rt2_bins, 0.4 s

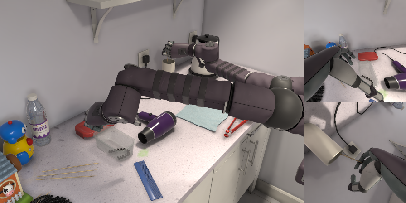R 949 -45 199, 90 -44 -1, 43 88 -19, 8, tips 16 24 122, 16 60 123, 7 35 77, -9 32 69, -22 32 62. L 676 601 176, 19 -48 -86, -97 -23 -9, 113, tips 46 35 130, 21 -107 138, 5 -80 129, -12 -68 121, -27 -61 105. Camera 109 1072 689, 56 -66 -51, -76 -65 0

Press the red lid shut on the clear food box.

0 113 131 160 135 131 128 238 128 128 128 128 128 128 128 128 129 128 128 128 128 128 128 128 128 128 128 128 128 0 137 128 125 128 124 128 128 115 130 128 114 131 128 125 131
